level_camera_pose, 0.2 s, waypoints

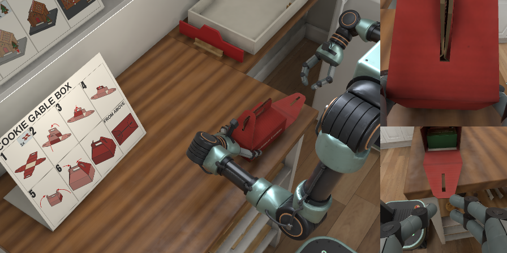R 393 1369 1349, -56 57 -60, -73 0 68, 17, tips 0 -18 146, 12 16 146, -12 16 147. L 157 1367 1096, 54 62 58, 73 1 -68, 99, tips 0 57 147, 12 -62 149, -12 -57 147. Base. Camera 2280, 0 76 65, 100 0 0
R598842587444557440427500568017t500500500i500500500m500500500 L539842524554562558573501432099t500500500i500500500m500500500 B500500500

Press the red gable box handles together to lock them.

R598842587444557440427500568016t500500499 L539842524555560559573500432084t500481500i500505501m500524500
